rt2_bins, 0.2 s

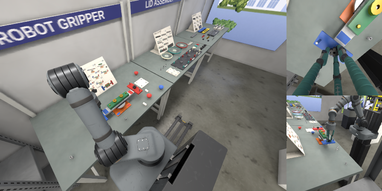R 497 65 122, 0 0 -100, -11 -99 0, 33. Base. Camera -7 114 793, 44 -47 -77, -73 -69 0

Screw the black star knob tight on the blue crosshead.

0 128 128 128 128 128 128 170 128 128 128
